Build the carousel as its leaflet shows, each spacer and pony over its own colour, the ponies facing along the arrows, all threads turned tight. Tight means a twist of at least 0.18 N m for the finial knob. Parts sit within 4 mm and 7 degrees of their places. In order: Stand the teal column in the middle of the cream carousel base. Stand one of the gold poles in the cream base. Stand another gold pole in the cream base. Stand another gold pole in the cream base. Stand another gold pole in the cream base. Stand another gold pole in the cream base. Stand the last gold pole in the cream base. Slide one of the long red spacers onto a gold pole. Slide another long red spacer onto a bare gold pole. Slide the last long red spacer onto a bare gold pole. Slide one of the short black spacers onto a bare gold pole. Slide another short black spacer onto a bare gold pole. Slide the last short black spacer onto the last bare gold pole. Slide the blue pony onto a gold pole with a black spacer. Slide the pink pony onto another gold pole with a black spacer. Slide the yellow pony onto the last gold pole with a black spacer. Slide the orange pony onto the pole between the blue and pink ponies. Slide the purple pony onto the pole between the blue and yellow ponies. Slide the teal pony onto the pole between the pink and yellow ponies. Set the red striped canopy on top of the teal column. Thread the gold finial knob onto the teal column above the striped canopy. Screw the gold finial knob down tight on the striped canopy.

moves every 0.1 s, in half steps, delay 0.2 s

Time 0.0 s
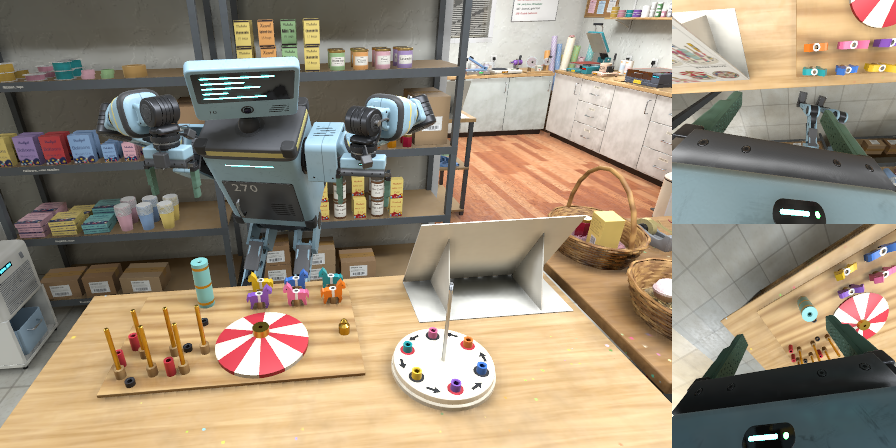C526 R393606508501600500598499482110e337569559 L515616510499600501402499518110e557570574

hold
R500494500e499506496 L500494500
R501480502e498510487 L500480500e496476505
R501464502498500501500e499504486 L500464500e494454509
R500450500e504492489 L500452503498500501500e493446510
R501446502e508484491 L500446503e494446509
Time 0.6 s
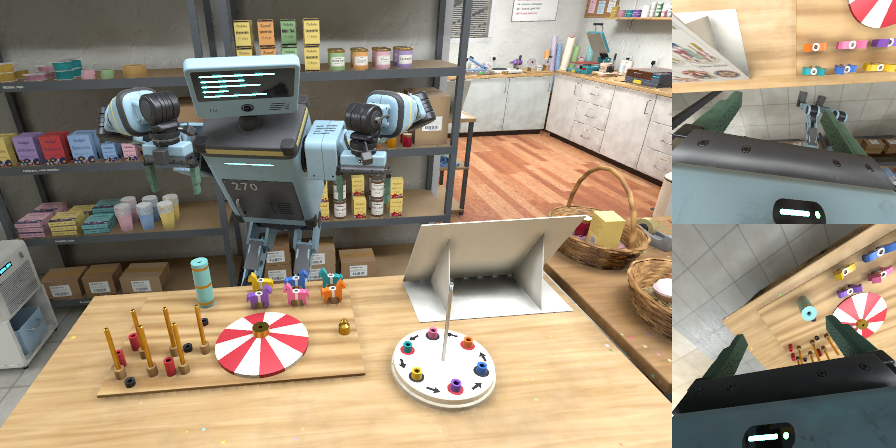C526 R393602508501600499598499482110e337570558 L515613510499600500402499518110e557568574

R501450502500500500500e506478495 L500450500e495446506
R500452500e506472498 L500454500e494446505
R500458500e506472501 L500458500e494448505
R500462500e508472501 L500458500e494448505
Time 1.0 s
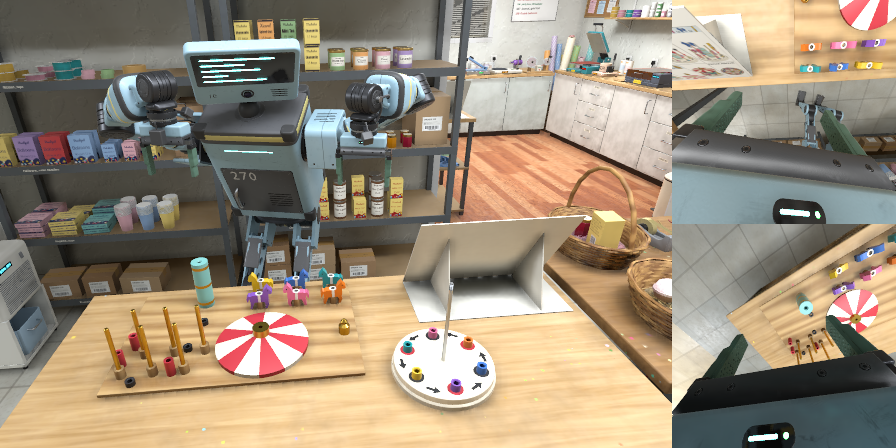C526 R393589509501600499598499482110e339565556 L515600510499600500402499518110e555553576

R500466500e508476501 L500464500e495450504
R500478497e506480501 L499478498e496452501
R499498496502500499500e505494496 L499496496502500499500
Re499506498
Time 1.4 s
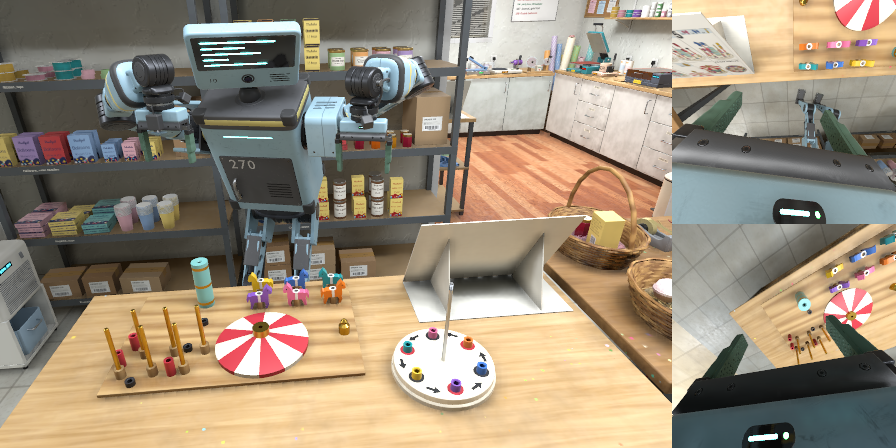C526 R393582508501600499598499482110e341559556 L515593510499600500402499518110e554542577

hold
hold
hold
hold
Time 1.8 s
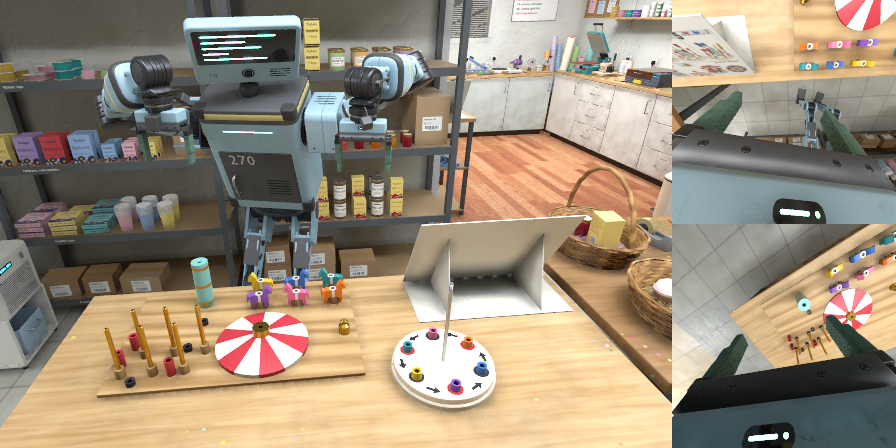C526 R393583508501600500598499482110e341560556 L515593510499600501402499518110e553541577

L500500500 B502502504
B505506512
B508510522
B511514532
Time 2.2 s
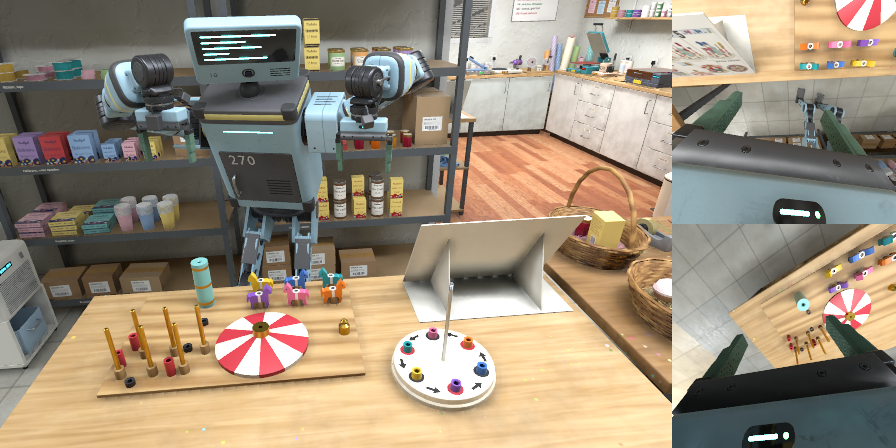C526 R395583507501600499599498483110e343560553 L517593510500600500401500516110e555541578

B514519541
B517523549
B520526556
B522529562
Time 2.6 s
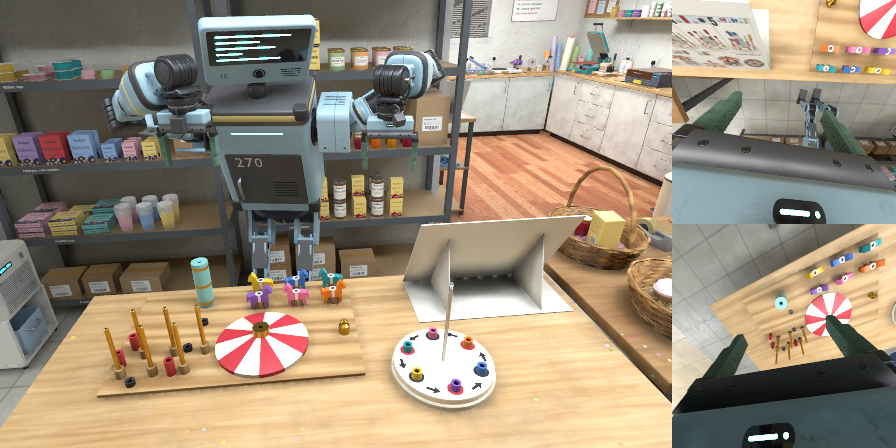C526 R418583496501600500600499495110e360560536 L539593515499600500400499504110e568541586

R502500499 B524531568
B525534573
B526536576
B527537578
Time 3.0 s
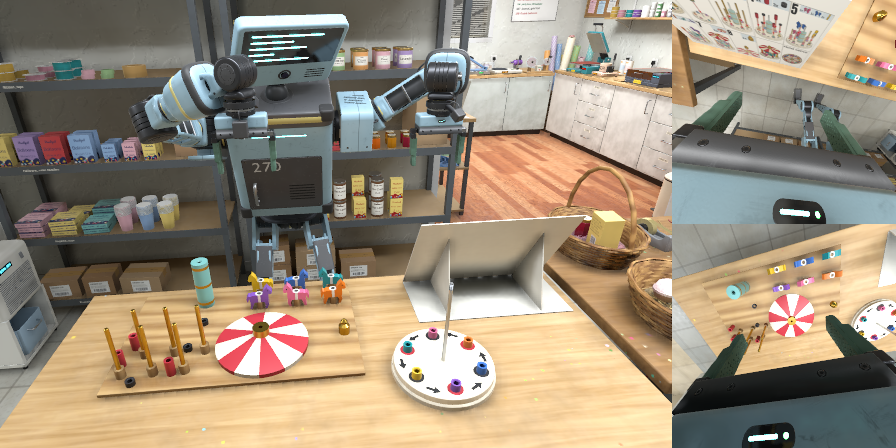C526 R458583484501600500599499516110e393560511 L573593527499600500401499484110e587541603

B527537580
B527537580
B526536578
B525535575
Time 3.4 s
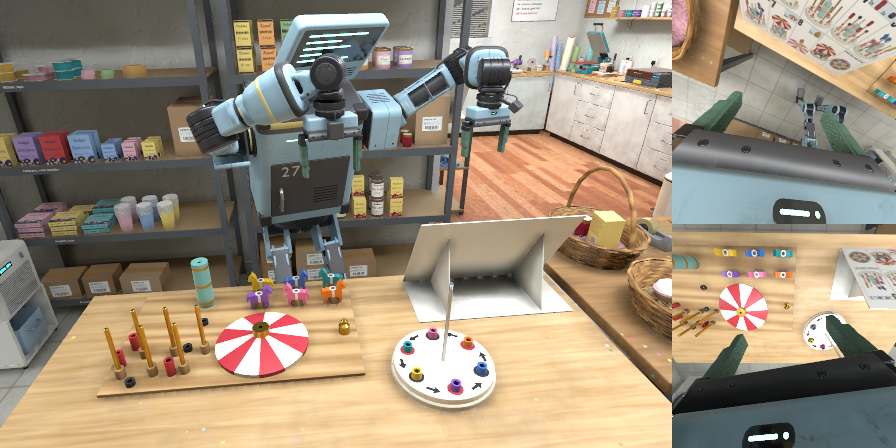C526 R508583481501600500592499539110e438560492 L609593550499600500408499460110e604541627

B525534572
B524532567
B521528562
B519525555
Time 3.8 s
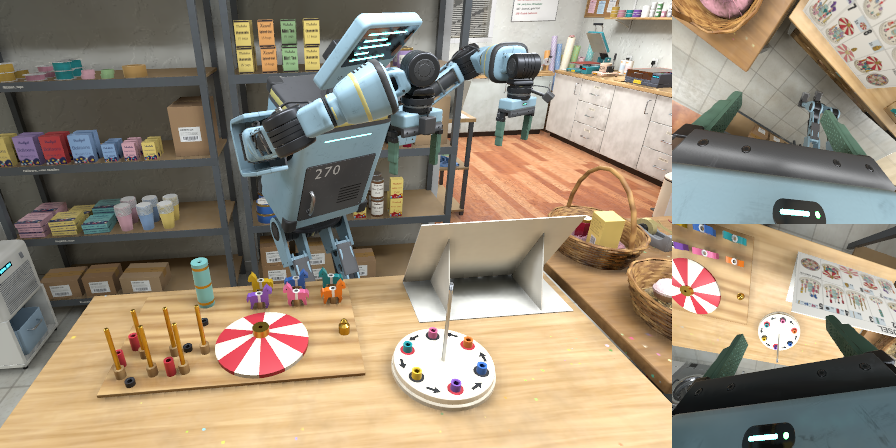C526 R554583489501600501581499559110e483560484 L637593579499600500419499441110e614541653

B517522547
B514518539
B511513531
B507509521
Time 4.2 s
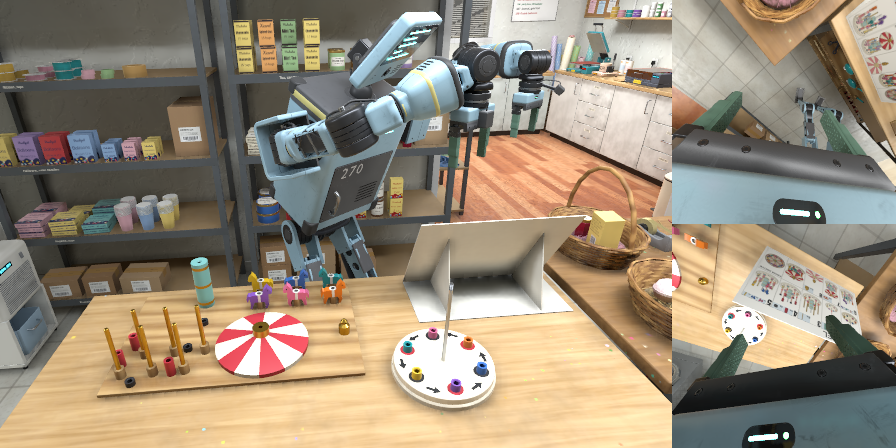C526 R582583500501600501571499570110e513560485 L651593601499600500429499430110e618541671

B504505511
hold
hold
hold
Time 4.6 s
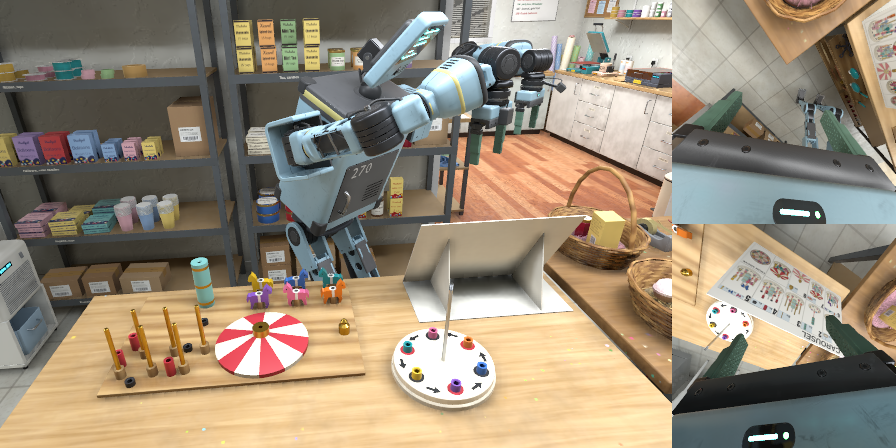C526 R590583504501600501568499573110e521560485 L654593608499600500432499427110e618541676

hold
hold
R474502485501506502500e470488483
R446506468501514502500e437480465
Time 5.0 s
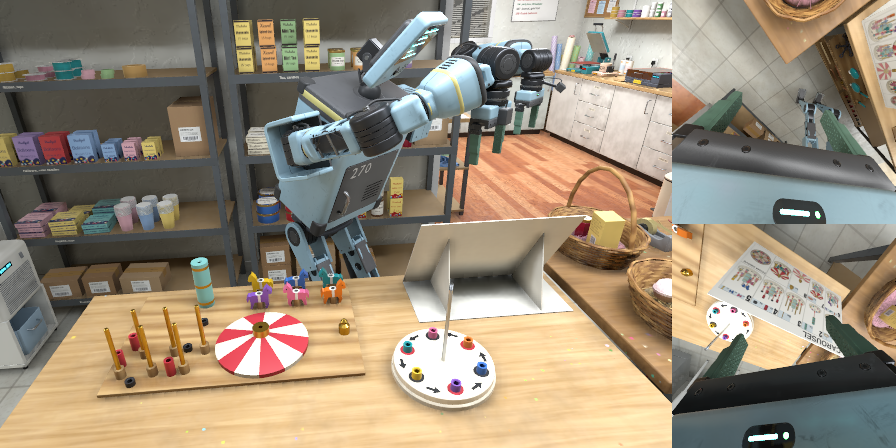C526 R589583503501600501568499573110e521560485 L654593607499600500432499427110e618541676

R424510455504518502500e413476457
R411520451505520504460e400472460
R407522452504522505460e392474466
R408524456505524504463e397490469
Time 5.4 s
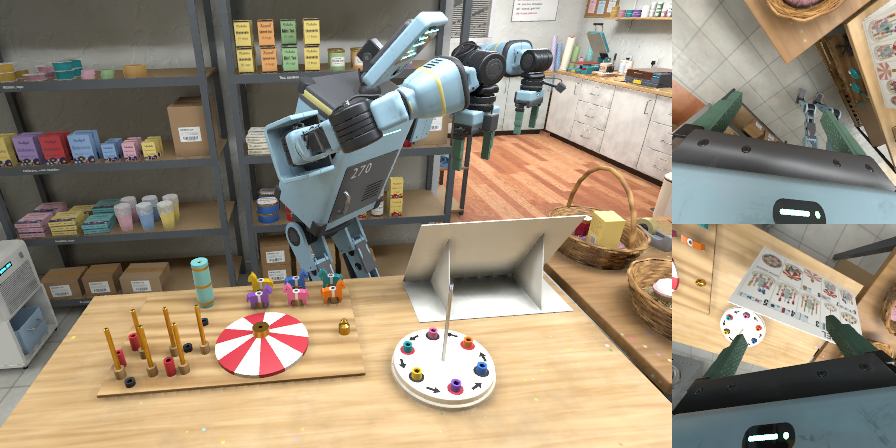C526 R574586495499600503577499564103e503555477 L654593607499600500432499427110e618541676

R407526459505524504500
R406526460505522504500
R403528463505522504500
R402530466505524504500
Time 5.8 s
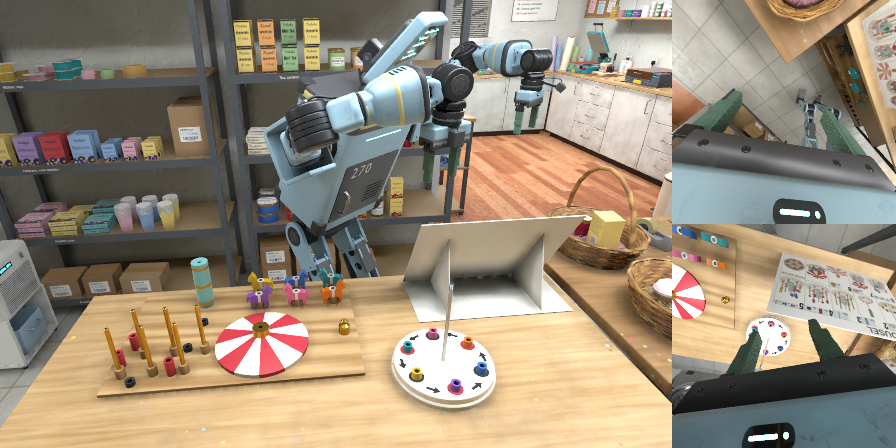C526 R554591485498600506587499549066e481556470 L654593608499600500432499427110e618541676

R403530470505524504500e402530493
R402528473505522504500e401528501
R402528476504522502500
R402532478505524504500
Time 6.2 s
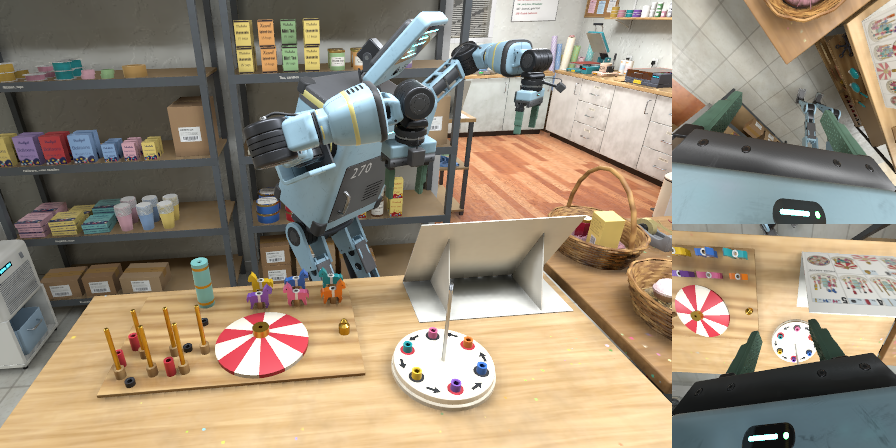C526 R532598478498599511594499533066e459563468 L654593607499600500432499427110e618541676

R401530481505524504500
R402530486506524501500
R402532488506524501500
R401532491507524502500
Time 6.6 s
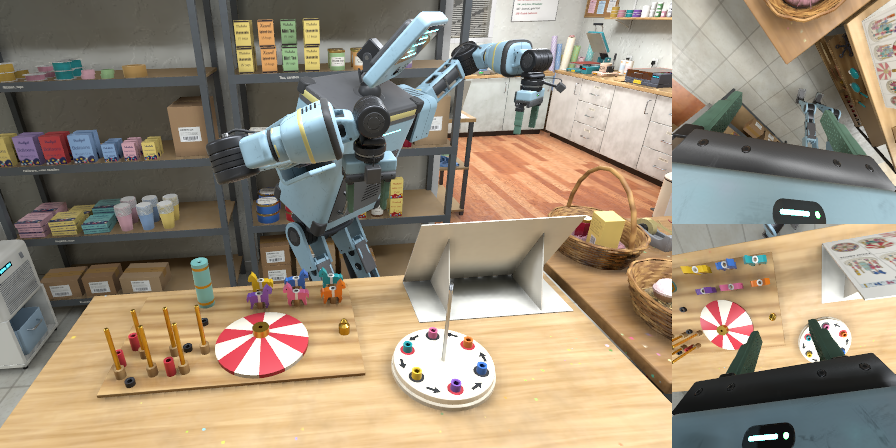C526 R510605474499599515599499515066e437574473 L654593607499600500432499427110e618541676

R401530494507522502500
R399532498504522502500
R400532502504524502500
R402532506506524501500
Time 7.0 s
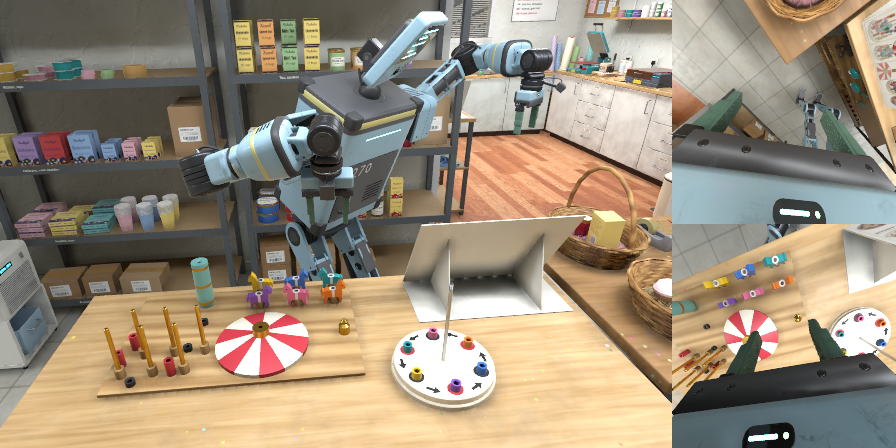C526 R488612473501598519600499497066e418585484 L654593607499600500432499427110e618541676

R402532508507524500500
R403534510506522498500e434524586
R402534513506522501500e437500599
R402532518506524501500e444478602
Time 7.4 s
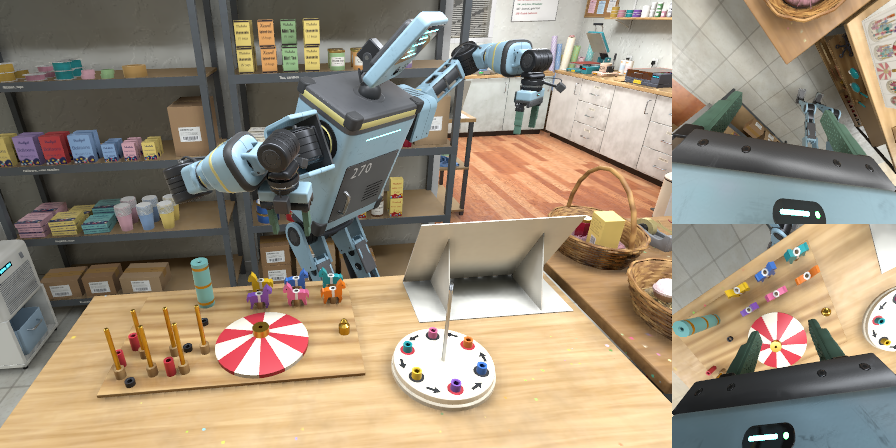C526 R466619474506597523598499479066e403593502 L654593607499600500432499427110e618541676

R404532522504524499500e452466606
R404532522503522498500e462452606
R404534524504522499500e472442600
R406532528504522499500e482452590
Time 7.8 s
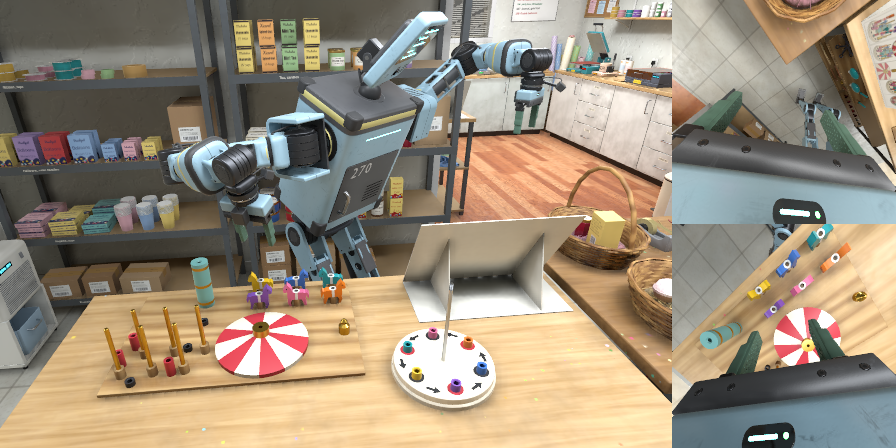C526 R444627479511596525592499462066e392586525 L654593608499600500432499427110e618541676

R407532529504522499500
R408534531504522499500
R408534534505522496500
R412536536505520496500
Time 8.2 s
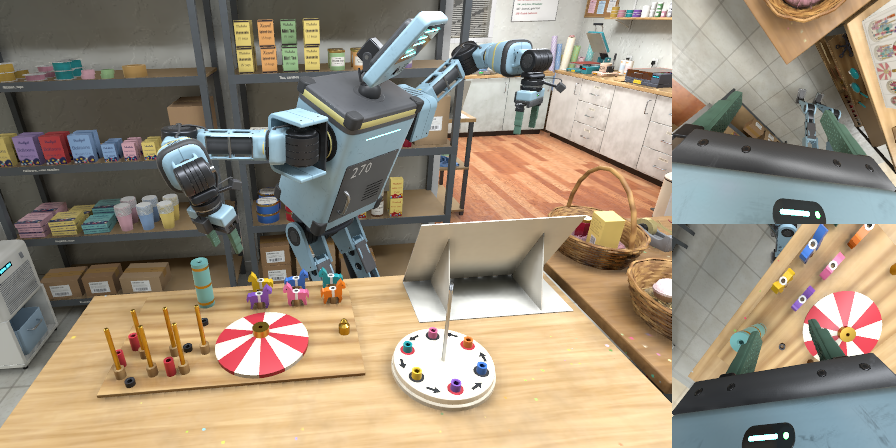C526 R424634485516595526585500447066e389580543 L654593608499600500432499427110e618541676

R427534532503516498500e503482545
R444530525503514500500e506456525
R470516513e504462509
R491504504e502482503
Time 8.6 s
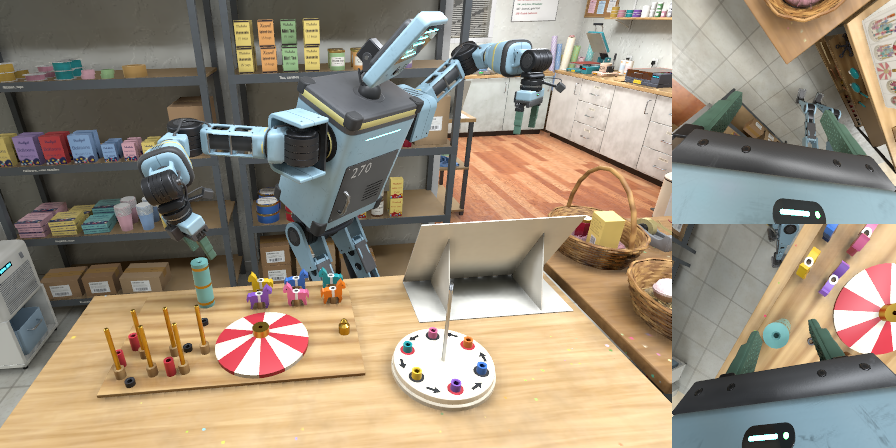C526 R407642492522594526577500436066e389576553 L654593608499600500432499427110e618541676

hold
hold
R499518496
R496536495
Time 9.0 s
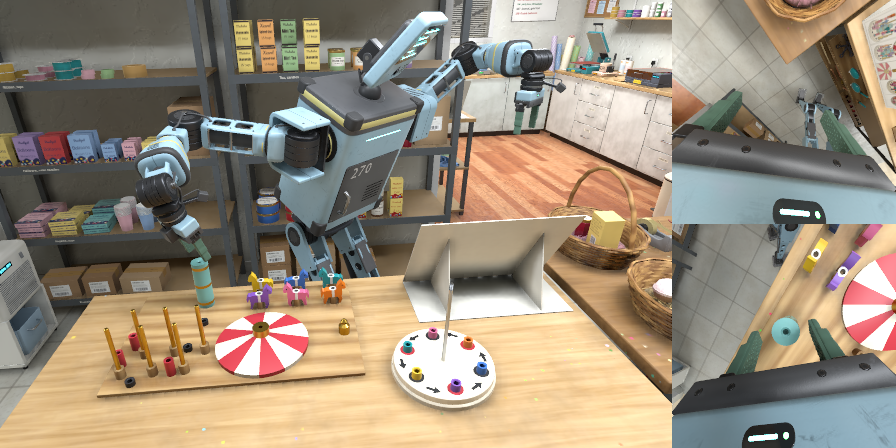C526 R406642493522594526576500435066e390574553 L654593608499600500432499427110e618541676

R498538497
R500532500
R500518500
R500506500
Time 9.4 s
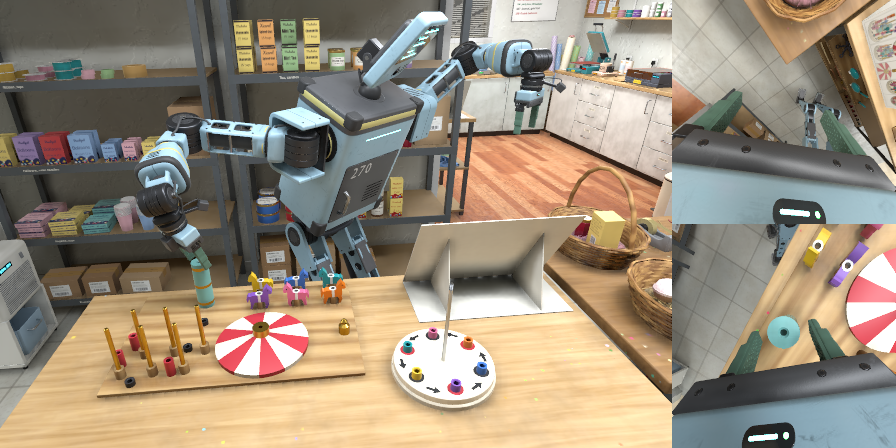C526 R406650492522594526576500435066e389576551 L654593607499600500432499427110e618541676

hold
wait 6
R500500500499500498460
R500500500499500498460
R500500500500500500460
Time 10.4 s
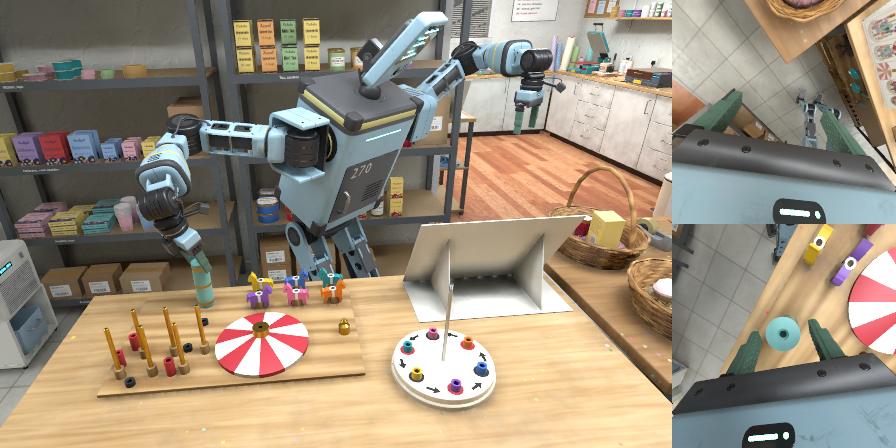C526 R406650492522594526576500435065e389577552 L654593608499600500432499427110e618541676

R500500500500500500460
R500500500500500500490
R500500500500500500490
R502488499500502500490
R503466498e501492504
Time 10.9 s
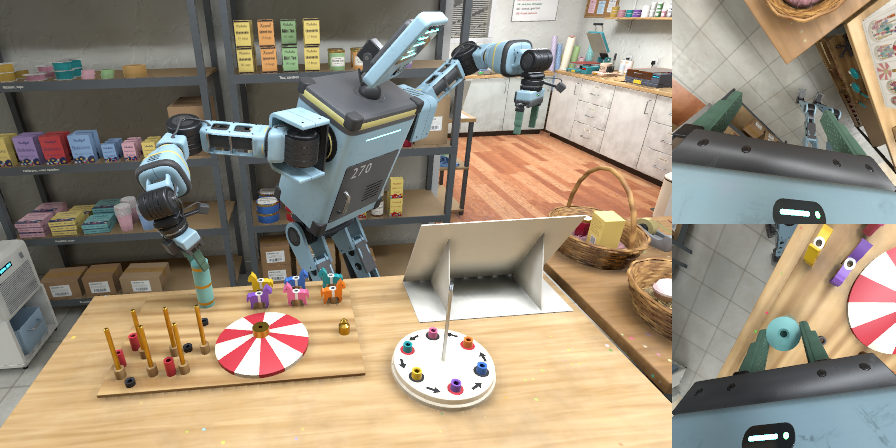C526 R405650492522594526576499435043e389577552 L654593608499600500432499427110e618541676

R520448493500510500500e502486503
R545440484501522502500e503480498
R568438474501532502500
R581442467500538500500
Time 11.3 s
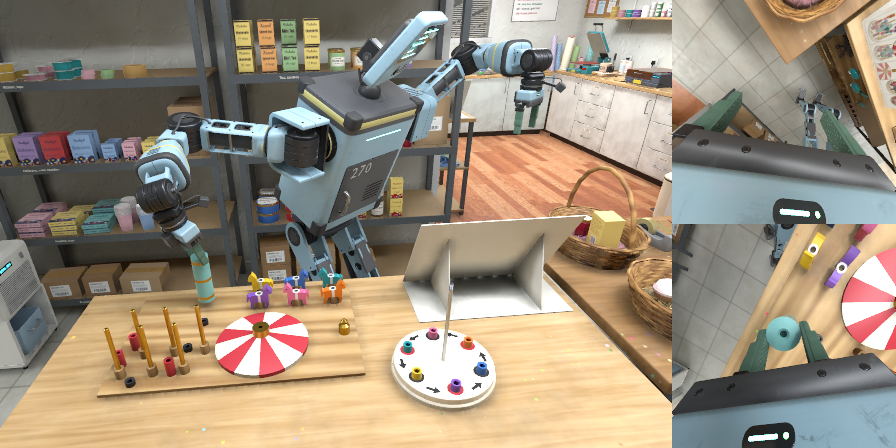C526 R409642491524594524572500431043e390574552 L654593608499600500432499427110e618541676

R585448464499542498500
R589450462499544498500
R590452463499544498500
R591456462500544500500e505482464
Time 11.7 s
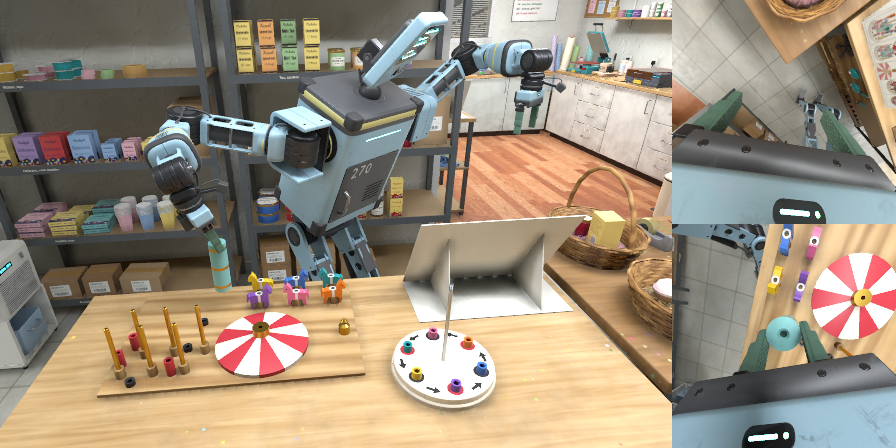C526 R426630483529594516549500413043e391568548 L654593607499600500432499427110e618541676

R590458460500544500500
R590458460499546498500
R591458462499546498500
R591460462499546498500
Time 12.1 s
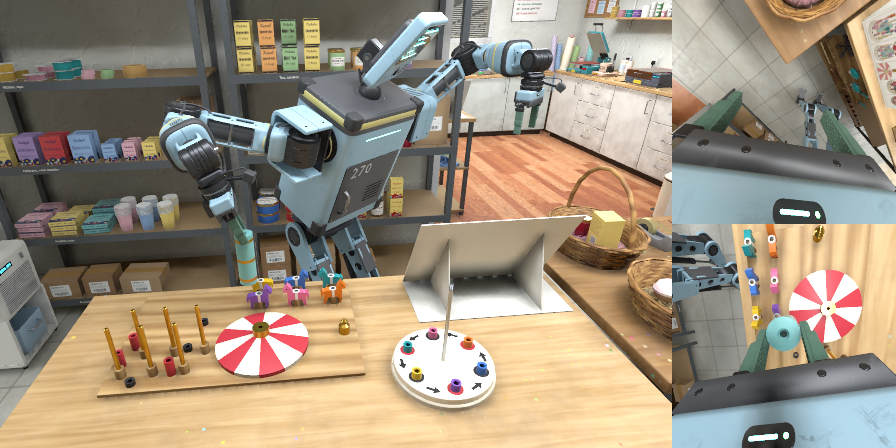C526 R446620475533594506518500402043e392563539 L654593607499600500432499427110e618541676

R590462460499546498500
R592462459500546500500
R592464459500546500500e534474425
R590464460499546498500
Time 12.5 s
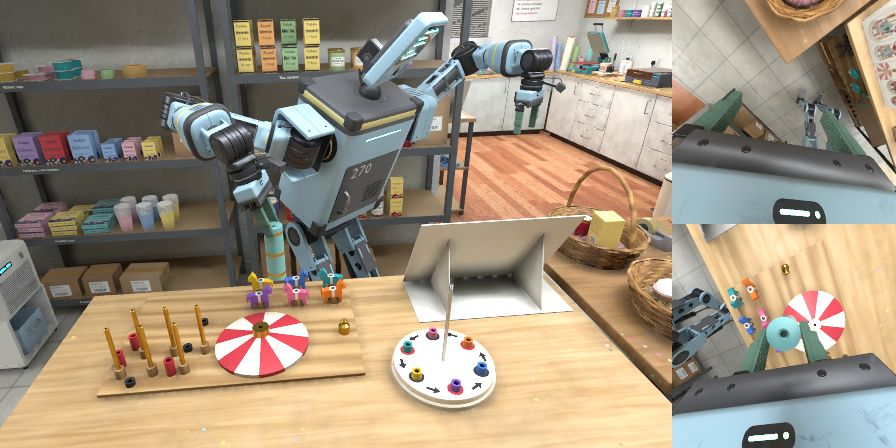C526 R467611467534594494483500401043e398555525 L654593608499600500432499427110e618541676

R589464459499546498500
R587468460497546500500
R585470464497544500500
R578470467499542498500e561480435
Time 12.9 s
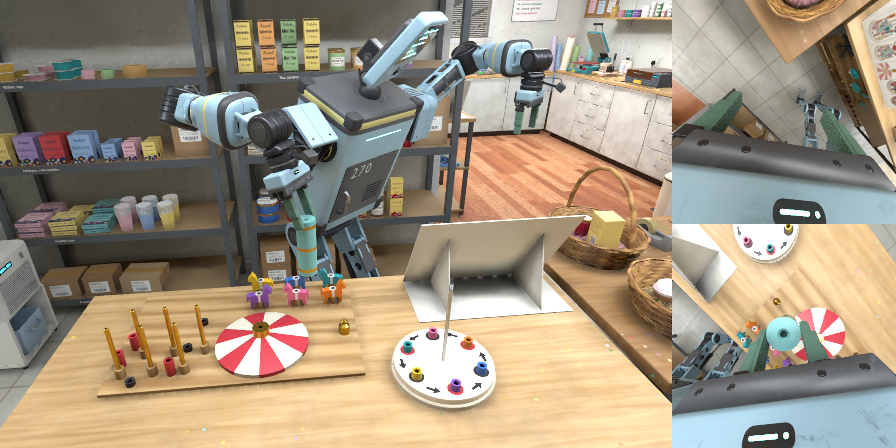C526 R487603458529594484451500413043e408549508 L654593608499600500432499427110e618541676

R572472466499540498500e568468447
R572472466499540498500e580444463
R577472465499540498500e594434472
R583472463500542500500e606436478
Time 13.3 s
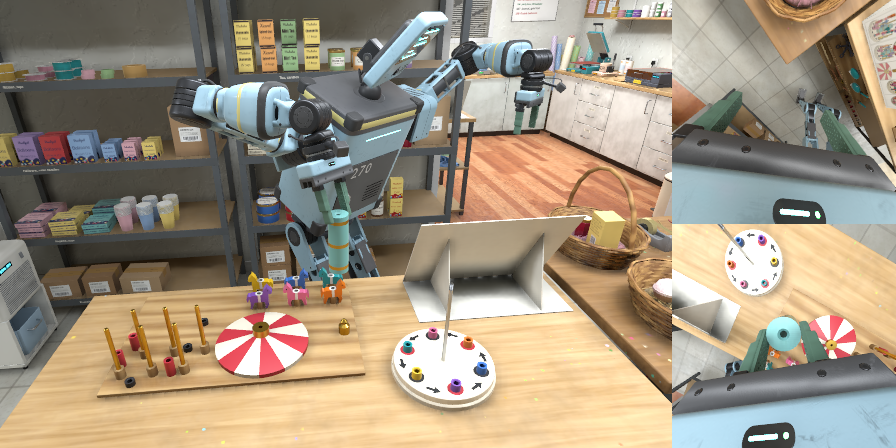C526 R504598451523594475426500433043e424541496 L654593607499600500432500427110e618541676

R587472463498544501500e618442482
R591472462497546500500e618462474
R593472461497548500500e615486467
R592478459497548500500e615504464
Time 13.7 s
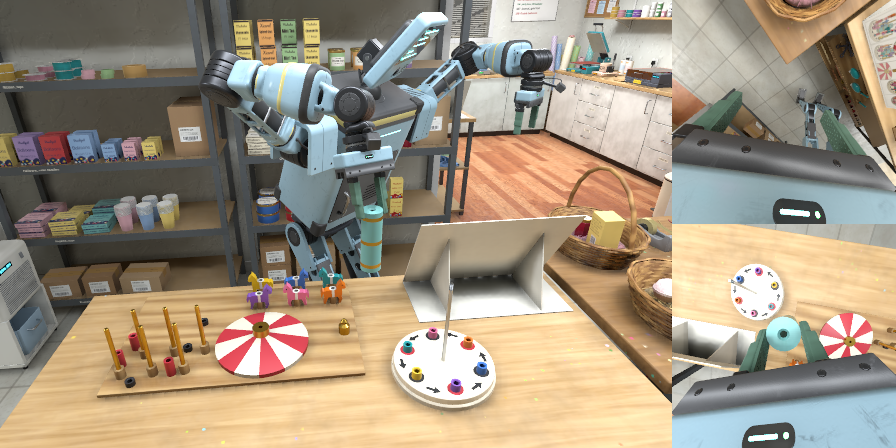C526 R522592443513594469408500460043e449530491 L654593607499600500432499427110e618541676

R593482461497548500500e618516467
R585488467499542498500e610524473
R571496475499534498500e592532476
R560502477497530500500e576550468
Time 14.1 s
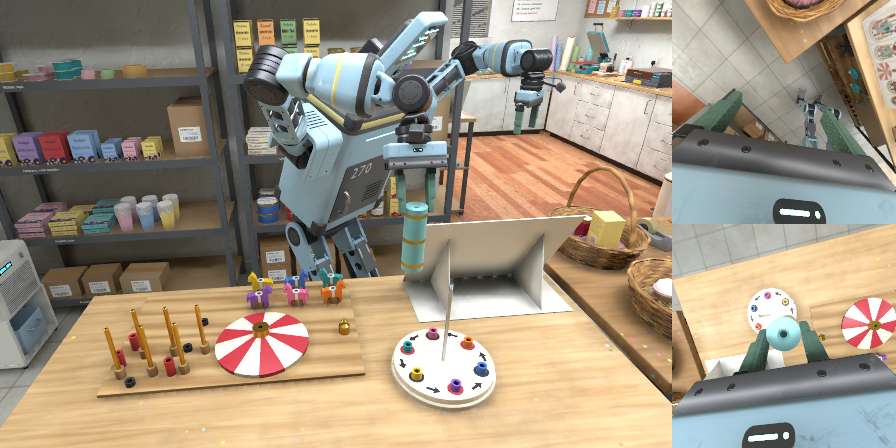C526 R543587435501594466400500496043e474533484 L654593607499600500432499427110e618541676

R544512482497524500500e555552469
R525526486500516500500e533542478
R511522494e513524488
R504508499
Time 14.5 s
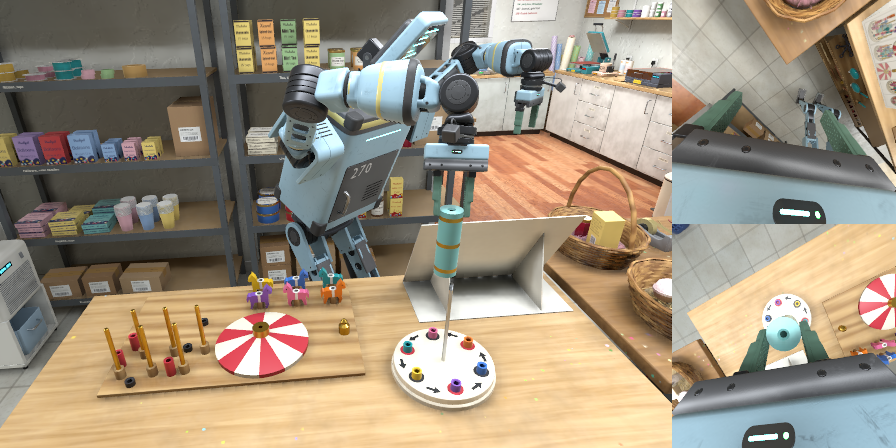C526 R554589430494594466401500517043e487543478 L654593607499600500432499427110e618541676

hold
hold
R508502504e504510495
R514502505e508518491
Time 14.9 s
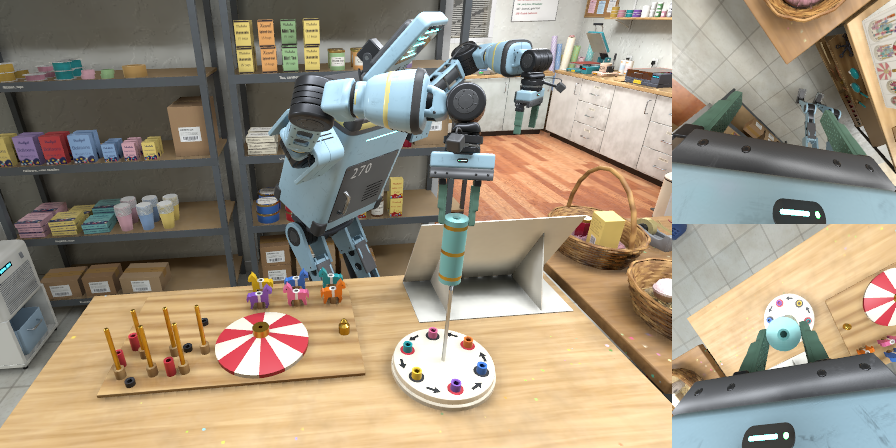C526 R555591430494594466402500518043e487544477 L654593608499600500432499427110e618541676

R511502502
hold
hold
hold
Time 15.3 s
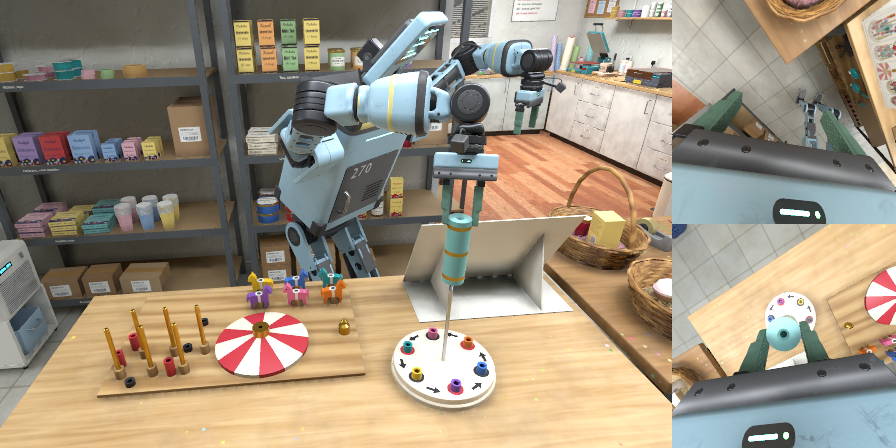C526 R557592430494594466402500518043e489546476 L654593607499600500432499427110e618541676

R498502501
R498506501
R500508500
R500510500
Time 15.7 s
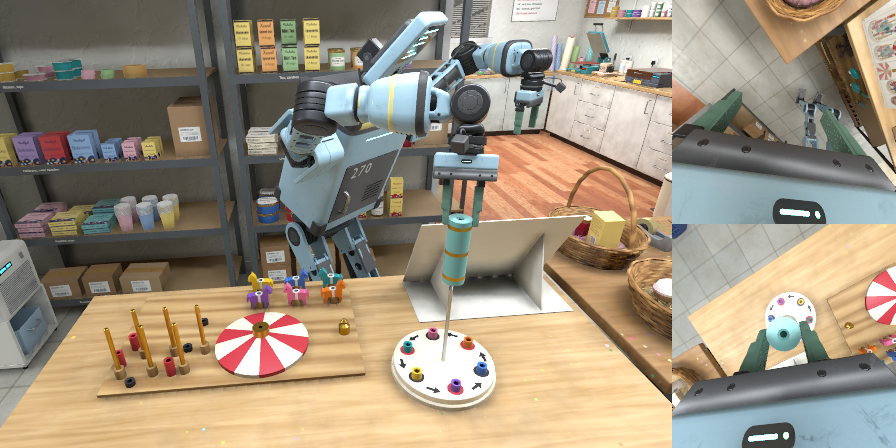C526 R557593430494594466402500518043e489546476 L654593607499600500432499427110e618541676

R500510500
R500510500
R500510500
R498510501
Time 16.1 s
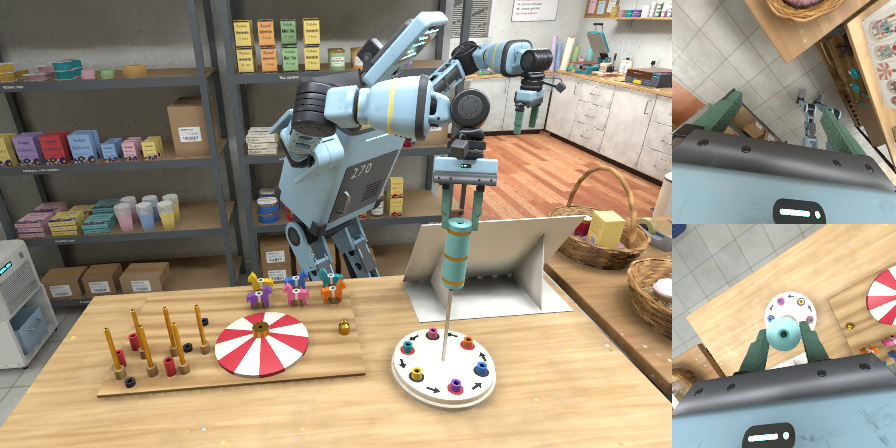C526 R557595430494594466402500518043e488547476 L654593607499600500432499427110e618541676

R500508500
hold
R500498500
hold
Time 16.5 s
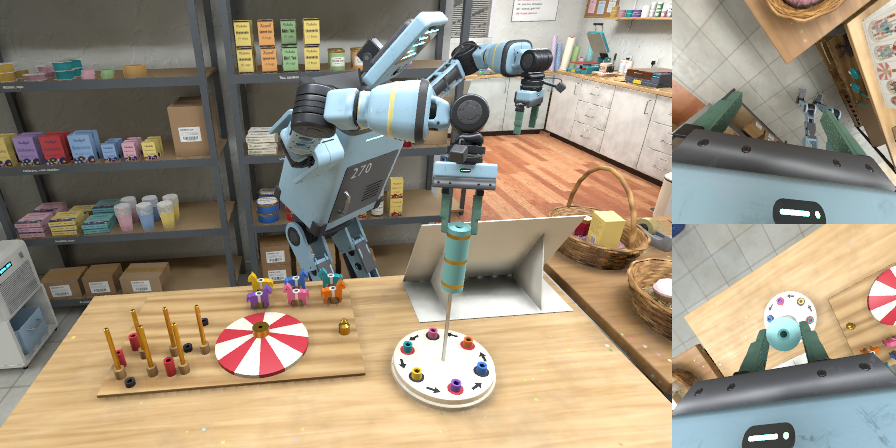C526 R557597430494594467402500518043e488547476 L654593607499600500432499427110e618541676

R500502500
R501516502e497518490
R503534500e494530485
R503550500e495532484
R503558500e498526487
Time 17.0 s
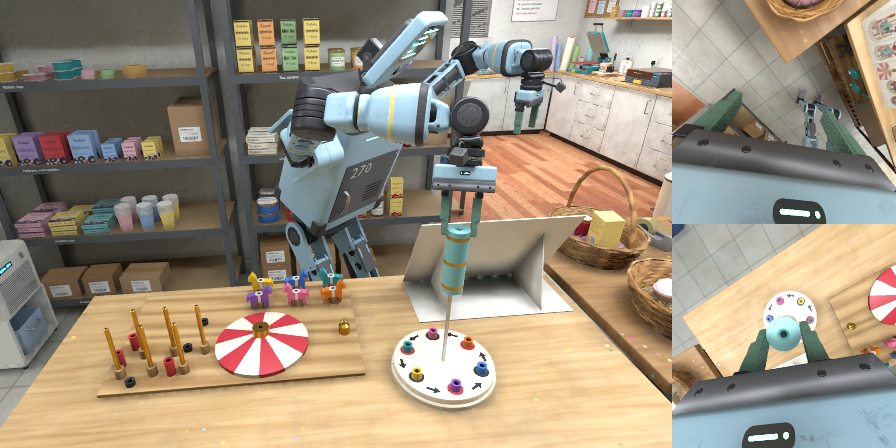C526 R557600431494594466402500518043e488551474 L654593608499600500432499427110e618541676

R503562500500500497500
R504566499
R506566501
R506564501
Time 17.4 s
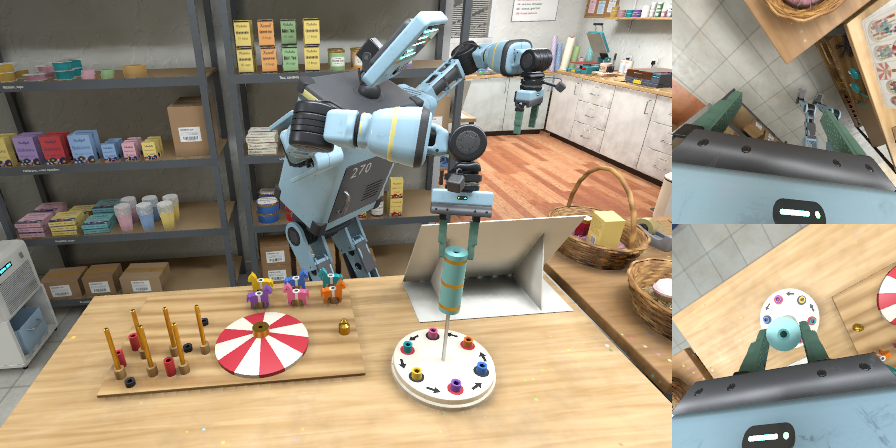C526 R557614430493594467402500518043e487556471 L654593608499600500432499427110e618541676

R506564501
R506566501e503530490
R506566501e507534490
R506566501
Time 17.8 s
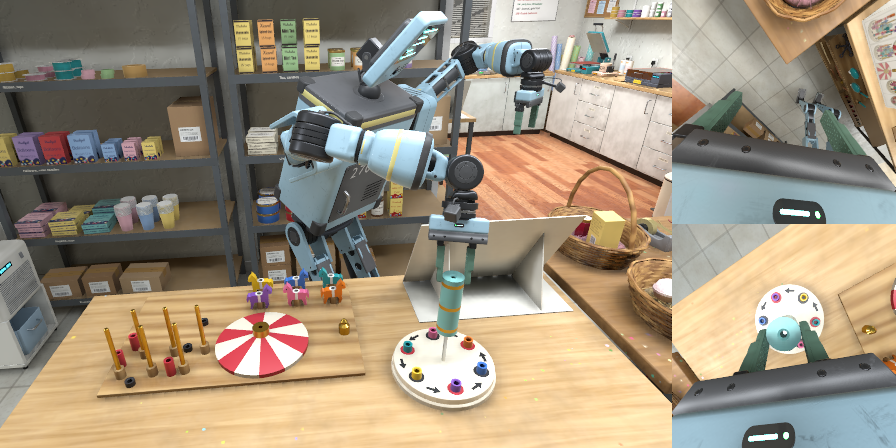C526 R557628431493594467402500519043e488561470 L654593608499600500432499427110e618541676

R506562501
R506556501
R506542501
R506528501500498500515
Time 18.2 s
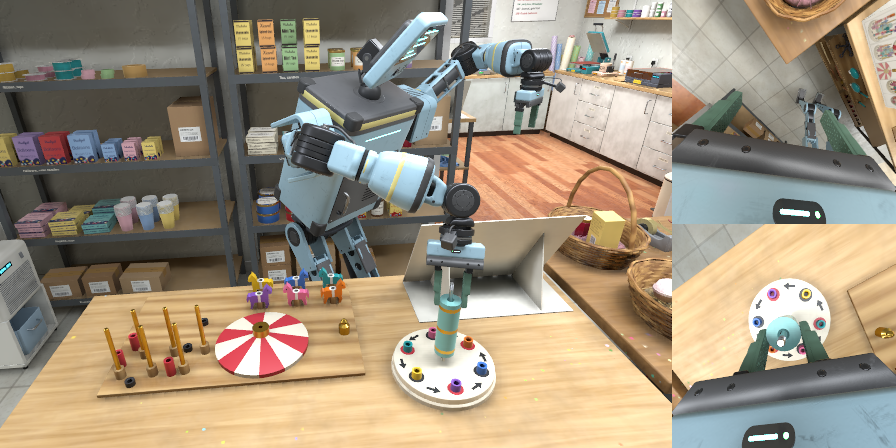C526 R557642430494594467402500519043e490567468 L654593608499600500432499427110e618541676

hold
hold
hold
R500500500
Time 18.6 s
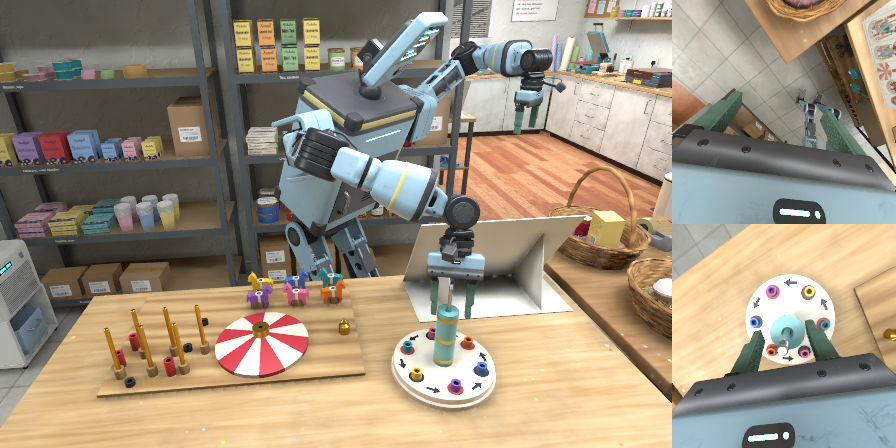C526 R558645431494594466402500518058e491569468 L654593608499600500432499427110e618541676

hold
hold
R500496500
R500478500
R500454500
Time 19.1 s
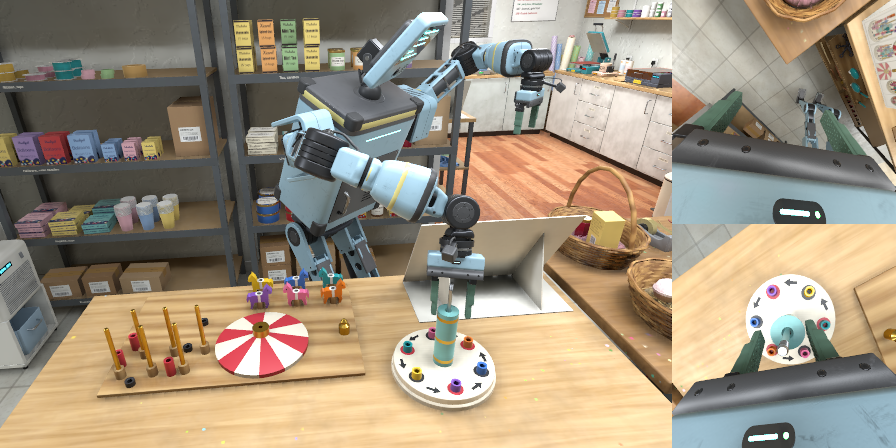C526 R558645431494594467402500518058e491568468 L654593607499600500432499427110e618541676

R500426500e484472505
R498408501e482468506
R494412499500502500500
R487428500503504500500
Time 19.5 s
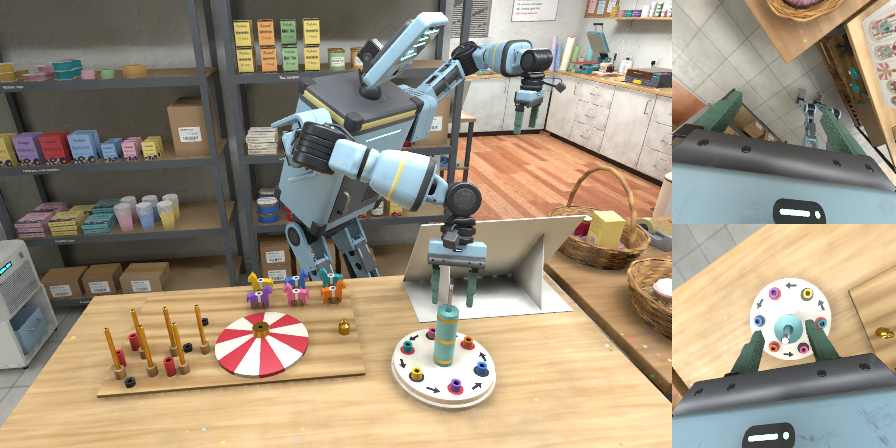C526 R558633431494594466402500518058e488563469 L654593607499600500432499427110e618541676

R462450503506510498500
R432472509510518497474
R407490509513524498500
R398498511512528496500e408510494
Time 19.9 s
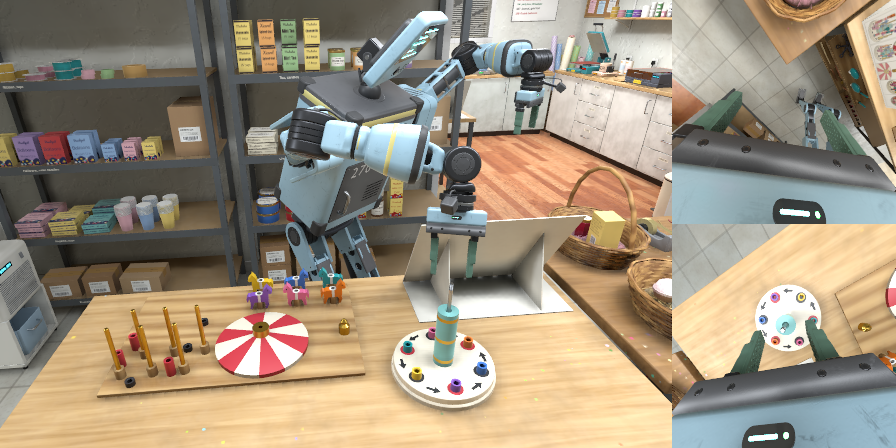C526 R552619431493595470403501523057e480557470 L654593608499600500432499427110e618541676

R395506513514528495500e400520497
R395510513514528495500e402524503
R395512513514528495500e402530508
R397512512515528494500e402540513
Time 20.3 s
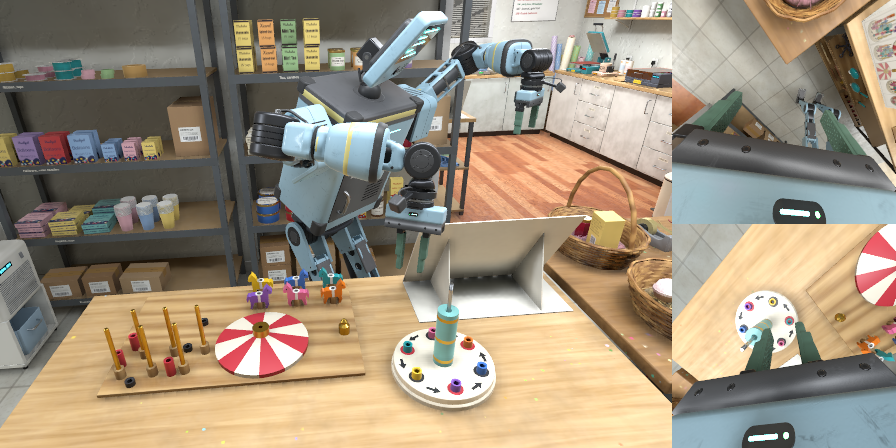C526 R530619434492598481409501542032e458561469 L654593607499600500432499427110e618541676

R398514511514528492500
R397518512512528493500
R400516512511528492500
R400518512511528492500
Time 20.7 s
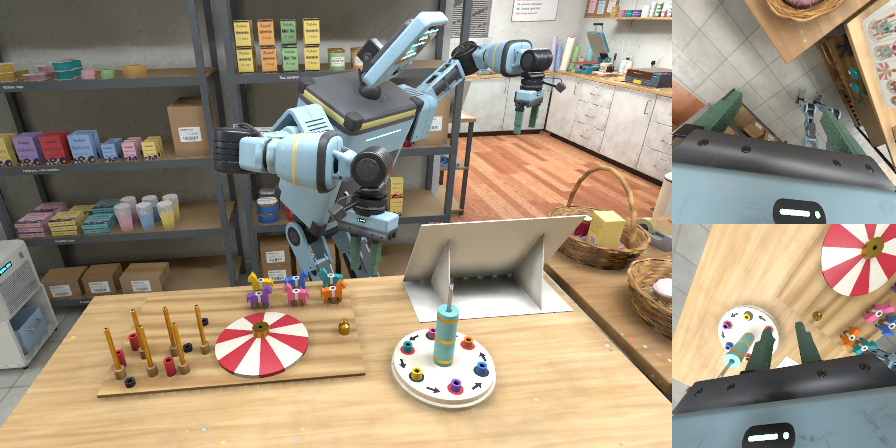C526 R507622436495600492421501561032e437571473 L654593607499600500432499427110e618541676

R401518511510528490500
R400520510510528490500
R400520510510526490500
R402520508510526490500
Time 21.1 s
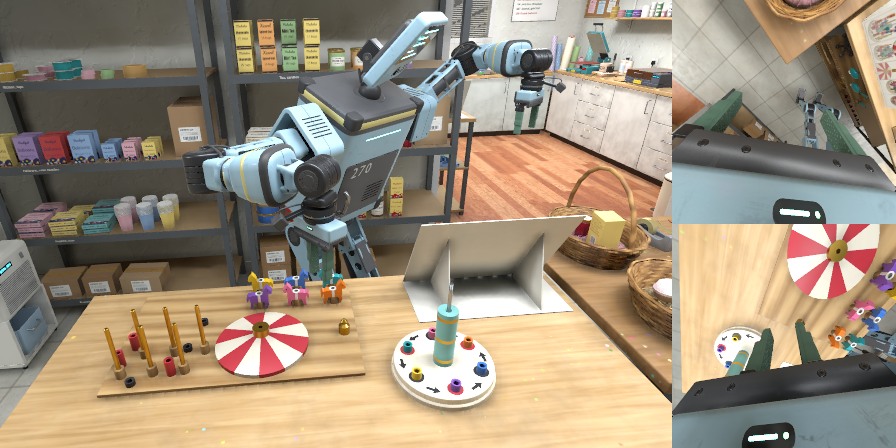C526 R485626439502600501435501576032e419587483 L654593608499600500432499427110e618541676

R402520508509528488500e456572558
R402522508506528488500e458558561
R402522508506526488500e458532561
R402522508507526490500e458512561
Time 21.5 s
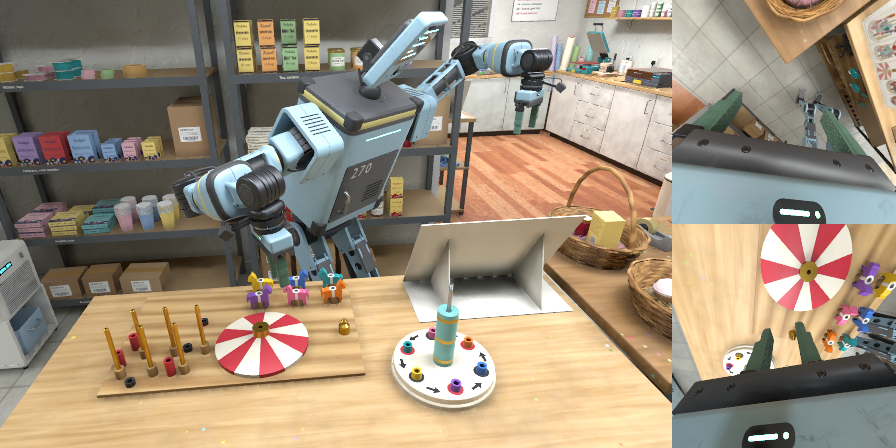C526 R463630441513599506453501588032e409603496 L654593607499600500432499427110e618541676

R402522508506528488500e459500563
R403524507505528486500e461488561
R402524506503526488500e467488557
R405526506502526489500
